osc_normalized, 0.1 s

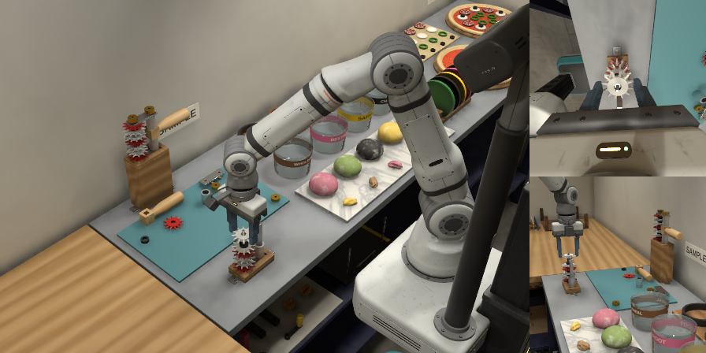R 401 314 134, -1 -1 -100, 100 2 -1, 54. Base. Camera -379 1094 1190, 53 -58 -63, -74 -68 0

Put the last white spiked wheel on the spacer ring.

[0.000, 0.000, -0.031, 0.000, 0.000, 0.000, 0.13, 0.000, 0.000, 0.000]
